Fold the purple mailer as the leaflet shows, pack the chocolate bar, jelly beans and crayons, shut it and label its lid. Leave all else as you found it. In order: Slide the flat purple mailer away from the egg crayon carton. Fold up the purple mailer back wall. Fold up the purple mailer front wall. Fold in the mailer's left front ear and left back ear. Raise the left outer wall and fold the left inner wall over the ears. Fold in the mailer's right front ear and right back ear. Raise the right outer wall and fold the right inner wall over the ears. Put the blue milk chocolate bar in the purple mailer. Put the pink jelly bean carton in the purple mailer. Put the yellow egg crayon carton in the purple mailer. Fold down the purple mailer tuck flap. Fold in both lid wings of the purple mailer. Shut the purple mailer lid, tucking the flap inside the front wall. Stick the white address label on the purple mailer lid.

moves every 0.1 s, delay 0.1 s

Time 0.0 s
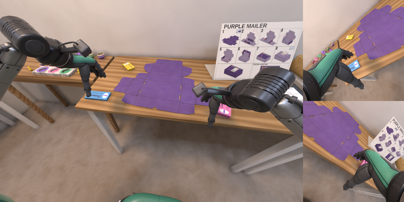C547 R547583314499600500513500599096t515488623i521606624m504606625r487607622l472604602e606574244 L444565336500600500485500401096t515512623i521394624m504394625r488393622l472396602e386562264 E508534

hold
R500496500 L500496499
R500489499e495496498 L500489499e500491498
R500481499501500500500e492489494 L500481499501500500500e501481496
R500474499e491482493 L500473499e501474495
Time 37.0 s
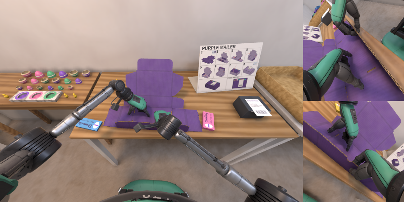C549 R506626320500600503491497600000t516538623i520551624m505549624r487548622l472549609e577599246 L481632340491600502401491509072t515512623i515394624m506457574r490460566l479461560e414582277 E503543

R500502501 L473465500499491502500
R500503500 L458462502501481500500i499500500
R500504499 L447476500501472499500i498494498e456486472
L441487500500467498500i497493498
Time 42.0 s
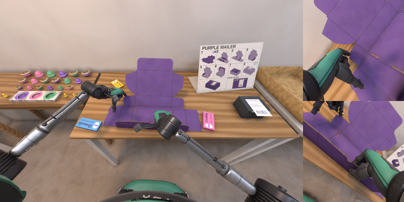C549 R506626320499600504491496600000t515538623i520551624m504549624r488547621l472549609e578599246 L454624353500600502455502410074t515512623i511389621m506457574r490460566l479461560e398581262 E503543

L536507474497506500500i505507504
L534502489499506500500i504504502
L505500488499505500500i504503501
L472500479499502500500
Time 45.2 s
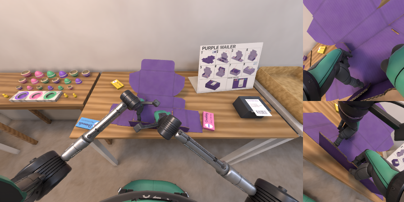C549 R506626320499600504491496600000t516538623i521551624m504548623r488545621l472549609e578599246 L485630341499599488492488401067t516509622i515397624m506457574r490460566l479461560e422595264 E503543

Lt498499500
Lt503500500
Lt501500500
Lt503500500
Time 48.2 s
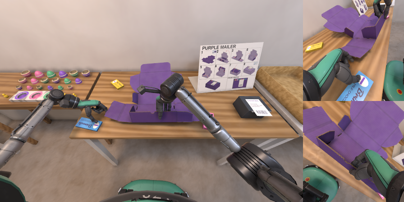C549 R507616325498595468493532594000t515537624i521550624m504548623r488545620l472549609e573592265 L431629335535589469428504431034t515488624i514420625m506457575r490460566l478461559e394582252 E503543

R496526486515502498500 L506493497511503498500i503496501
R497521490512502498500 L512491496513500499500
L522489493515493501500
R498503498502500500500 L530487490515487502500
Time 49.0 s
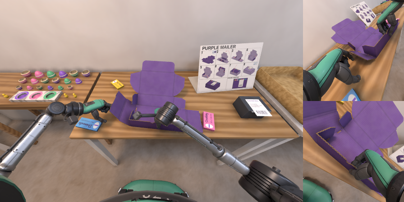C549 R506626321500599486496514599000t515537624i521550624m504548624r487546621l472549609e577595257 L446620331536593506442527423036t515488624i516416626m506457575r490460566l478461559e394586230 E503543

L543481490510481502500e534524474
L541486492510482503500i499500500e548529476
L538490494508484503500
L535496495508487502500
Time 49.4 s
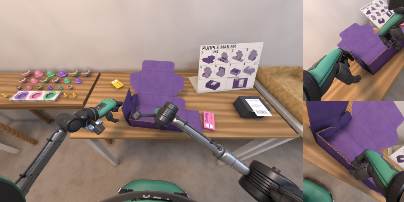C549 R506626321500599486496514599000t515537624i521550624m504548624r487546621l472549609e577595257 L463611328528592528463537415036t515488624i515418625m506457575r490460566l478461559e407594219 E503543

L532505493509491501500
L526511494506496501500
L519513499499501502500
L511512504495504502500
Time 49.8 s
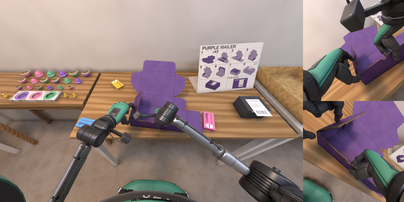C549 R506626321500599486497514599000t515537624i521550624m504548624r487546621l472549609e577595257 L475611327522588542475546415036t515488624i513417625m506457575r490460566l478461559e426600211 E503543

L505509504i502502501
Li502502501
hold
Li502502500
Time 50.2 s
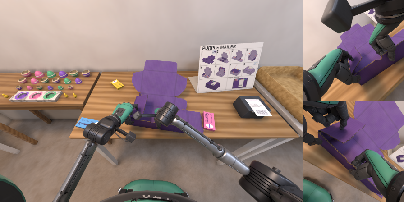C549 R506626321500599486497514599000t515537624i521550624m504548624r487545621l472549609e577595257 L478613328522590538472543414036t515488624i514417626m506457575r490460566l478461559e426602214 E503543

Rt500518493i499490495m500496497 L501504503500504501500
Rt500502500i500499500m500499500r500499500 L503506509501511500500
Rt500499500i500501500m500501500r500501500l500501500 L502507511502513499500
Rt500499500i500501500m500502500r500502500l500502500
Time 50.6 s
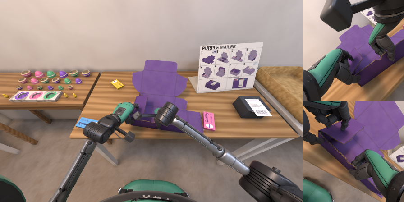C549 R506626321500599487497513599000t516536624i521551625m504549624r487545621l472549609e577595257 L479614330526589537465545418036t515489624i516419625m506457575r490460566l478461559e419600220 E503543

Rt499498499i500502499m500502499r500503500l500503500
Ri500502500m500503500r500504500l500504500
R501489500t499493500i500510500m500512501r500510500l499513501
R501466501501500500500t500488500i500517500m500513501r499521501l499517500 L499503501499501501500t500498501i500502500
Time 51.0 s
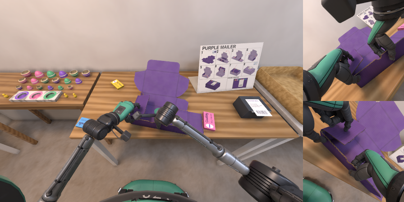C549 R506626321500599486496514599004t515534624i521554624m504551623r487548621l472552609e577595257 L480615330528589537462546419037t515489624i516418626m506457575r490460566l478461559e418600220 E503543

R507450506504500500500t500484501i500521500m500516501r499525501l500521500
R520450515508499500500t500483501i500519501m500516501r500523501l500517500
R532458523512499500500t500484500i500515501m500517501l501516500e526486506
R538464528516499501500t500491500m500516501r501511500l501510499
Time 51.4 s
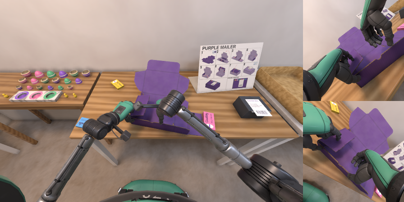C549 R511608325500600494496506600044t515515625i521578625m504571625r487576622l472576610e582591262 L480615330528589537462546420036t515489625i516417626m506457575r490460566l478461559e417600221 E503543

R538471533516499501500m500510500l501507499
R535478541512499502500l500505499 Li499503500
R530485548509500504500i500501500
R527490553506500505500 Lt500498499
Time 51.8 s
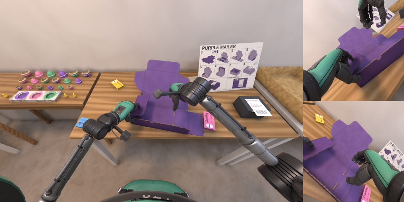C549 R524597339498599512495487599060t515509624i521584626m504584625r487584622l472585609e590587261 L479615331528589537462546420036t515489625i515417625m506457575r490460566l478461559e417600221 E503543

R525494555505500505500
R524494556504500505500
R523496556504501505500e496488518
R522498557504501505500 Lt500498500i501503500
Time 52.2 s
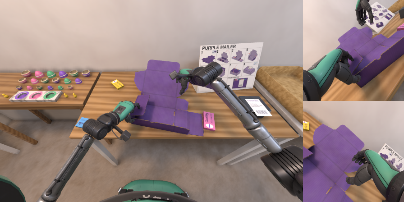C549 R535594361492598519496480598060t515509624i521584626m504584625r487584622l472587609e591583265 L480615330528589537462546420036t515488624i515418625m506457575r490460566l478461559e417600221 E503543

R519505556504501505500
R515518554 Li501504500
R509526543501500501500
R503526522499500500500
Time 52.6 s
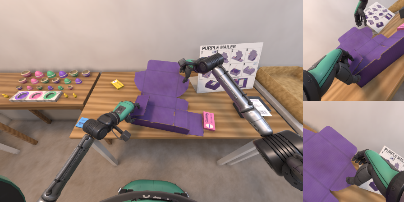C549 R543596384486596523498476597060t515509624i521584626m504584625r487584622l472587609e586578275 L480615331528589537462546420036t515488624i515418625m506457575r490460566l478461559e417600221 E503543

R500523504
R499522497498500500500
R497514491
R495495479498500500500 Lt499497500
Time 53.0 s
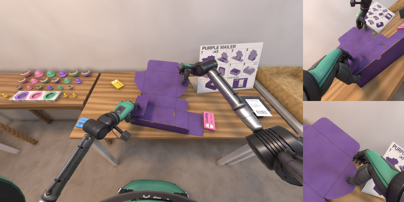C549 R544606389486597521498478598060t515509624i521584626m504584625r487584622l472587609e582578276 L480615331528589537462546420036t515488624i515418625m506457575r490460566l478461559e417600221 E503543

R494480468498500500500
R494475462498500499500
R493477461497500500500
R493479460497500500500i500499500
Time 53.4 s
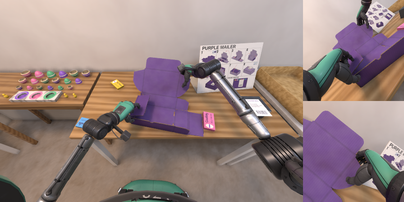C549 R542600378486597520498480598061t515509624i521585625m504584625r487584622l472587609e587580271 L479615331528589537462545420035t515488624i515418626m506457575r490460566l478461559e417600221 E503543

R492482459497500500500i500499500e516500485 Lt500498500i500503499
R492486458497500500500
R492489457497499500500i500498500
R493494456497499500500 Li500503500
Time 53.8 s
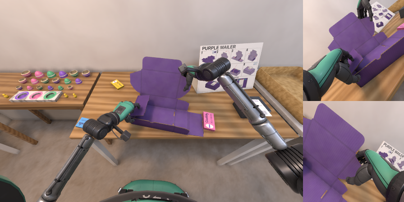C549 R539593361486598517498483598061t515509624i521585625m504584625r487584622l472587609e594581264 L479615331528589537462545420035t515488624i515418625m506457575r490460566l478461559e417600221 E503543

R494496463 Lt500499500
R496499480498500500500
hold
Li500503501
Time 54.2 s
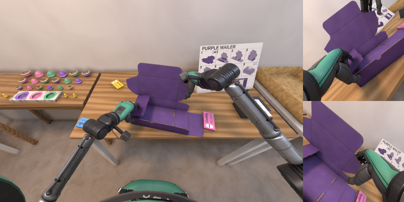C549 R537591347486598514498485599060t515509624i521584625m504584625r487584622l472587609e597583258 L479615331528589537462545420035t515488624i515418625m506457575r490460566l478461559e417600221 E503543

R500500501
Ri500501500
R503500498500503500500 L500502504498503501500
R505500495500507500500 L501503509497506502500t500499501
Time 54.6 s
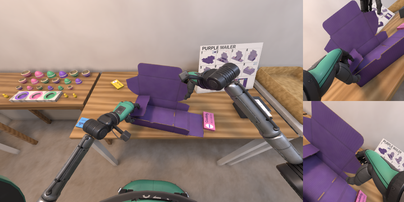C549 R537591347486598514498486599060t515509624i521584625m504584625r487584622l472587609e597583258 L479615331528589536461545420035t515488624i515419626m506457575r490460566l478461559e416600222 E503543

R504500496500506500500 L501504510494506504500
L500504507490503505500i501501500
Ri500499500 L501504505487501506500
L502505504486499508500i500500499
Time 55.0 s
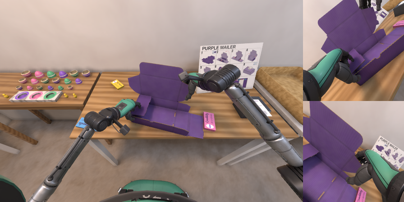C549 R538591345487598515505486599061t515509624i521585625m504584625r487584622l472587609e597583257 L480616333526593527454537419034t515488625i515420626m506457575r490460566l478461559e414599230 E503543

L502505504485498508500t499499499
R500500500 L501506504484496508500
L500506505484494509500t500500499i500499500
L499506505484493509500
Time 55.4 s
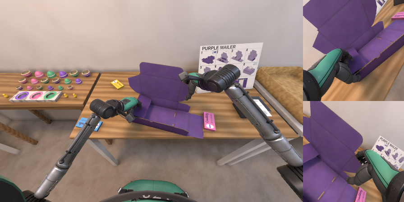C549 R538591345487598515504486599061t515509624i521585625m504584625r487584622l472587609e597583257 L480618334515599508454514413034t515487625i515420625m506457575r490460566l478461559e418600242 E503543

L499505503488495506500t500501500
L499503501i499498500
Ri500499500 Li499498501
Li499498501
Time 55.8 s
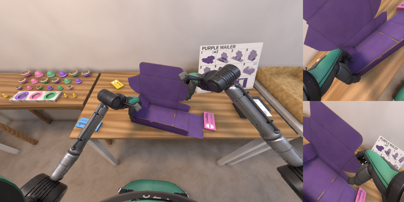C549 R538591345487598515504486599061t515509624i521585625m504584625r487584622l472587609e597583257 L480620334507600493459496409034t515488624i516420625m506457575r490460566l478461559e422600250 E503543

Li499498501
hold
R502498503 Lt500504500i499494500
R506493510 L498501499t500507500i499490499
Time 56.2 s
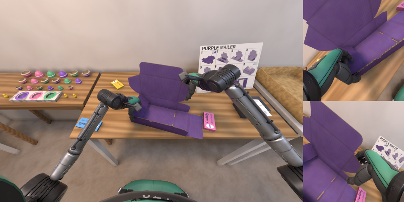C549 R538591345487598515504486599060t515509624i521584625m504584625r487584622l472587609e597583257 L480620334506600493459496409035t515488624i515418626m506457575r490460566l478461559e422600250 E503543

R509486513500501499500 L497501498501502499500i500490499
R508480507501502499500 L495502498503508498500i500493499
R506476498501502499500 L493502500505516498500
R504474491501503498500 L491502502506524498500
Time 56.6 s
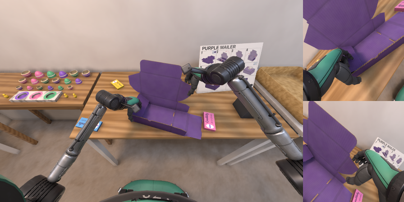C549 R542585349488598516506485599060t515509624i521584625m504584625r487584622l472587609e597580261 L478620334507600495452499412047t515495624i515408625m506457575r490460566l478461559e418599248 E503543

R502474489502503498500 L490503506507532496500i500500501
R501475489502503498500 L489505511508542494500i500502500e480486517
R501480490501502498500 L490504512508540493500i500503500e488488521
R501489495 L494501509505524495500i500504500
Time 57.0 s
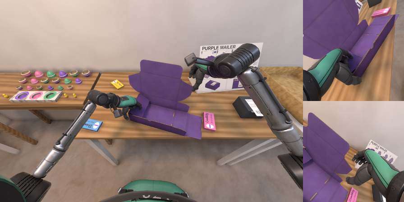C549 R543574345491598519510482598060t515509624i521584625m504584625r487584622l472587609e598578264 L475622337512599501416510446048t515495624i515407625m506457575r490460566l478461559e410594254 E503543

Li500504501
Li500504501
L500500499500500500500i500505501
hold
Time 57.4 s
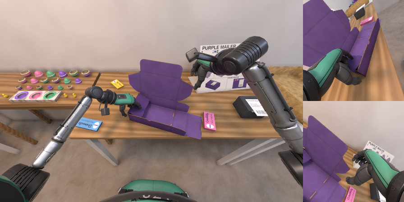C549 R543572344492598518510482598060t515509624i521584625m504584625r487584622l472587609e598578264 L474622338515599502410514458047t515495624i515409625m506457575r490460566l478461559e410593255 E503543

Li500504500
Li500504500
hold
R500499499
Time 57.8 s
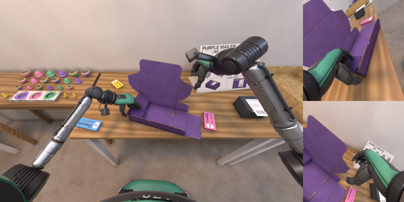C549 R543572344492598518510482598060t515509624i521584625m504584625r487584622l472587609e598578264 L474622338515599502410515459046t515495624i515412626m506457575r490460566l478461559e410593255 E503543

L499500500
hold
hold
hold
